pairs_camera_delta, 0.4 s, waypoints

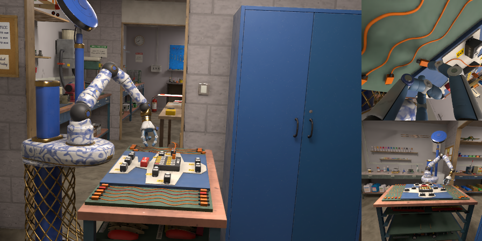R -194 150 2174, 13 95 -30, 36 -32 -87, 33, tips 0 28 102, 20 11 146, -20 11 147. Base. Camera 555, 4 -99 -15

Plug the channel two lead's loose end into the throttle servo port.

position x=+6 y=+38 z=-8 rotation rx=-1.2 ry=-0.4 rz=-0.5 grip=-1 thumb thumb_x=+0 thumb_y=+0 thumb_z=+0 index index_x=+0 index_y=+0 index_z=+0 middle middle_x=+1 middle_y=+0 middle_z=-1 | base forward=+0 left=+0 turn_left=+0.0
